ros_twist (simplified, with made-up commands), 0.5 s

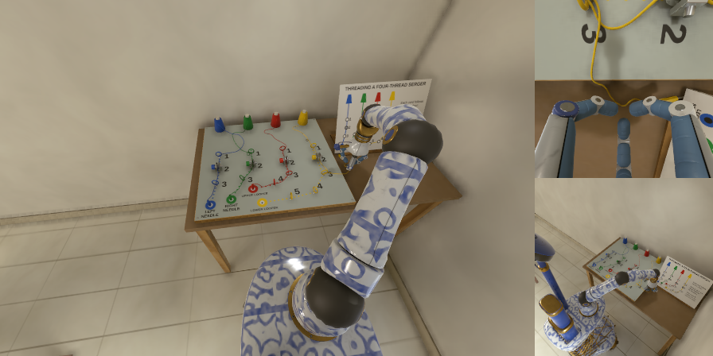R 554 -284 793, 1 0 -100, 87 -49 1, 18, tips 0 -17 133, 15 8 133, -15 8 133. Base. Head -6 51. Camera 15 142 1427, 62 -7 -78, -11 -99 0

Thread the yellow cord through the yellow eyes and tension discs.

twist: {linear: {x: 0.001, y: -0.006, z: -0.025}, angular: {x: 0.00, y: 0.00, z: 0.00}}
gripper: {position: 0.018}
thumb: {thumb_x: 0.000, thumb_y: 0.000, thumb_z: 0.000}
index: {index_x: 0.000, index_y: 0.000, index_z: 0.000}
middle: {middle_x: 0.000, middle_y: 0.000, middle_z: 0.000}
cmd_vel: {linear: {x: 0.000, y: 0.000}, angular: {z: 0.000}}
head: {pan: 0.00, tilt: 0.00}
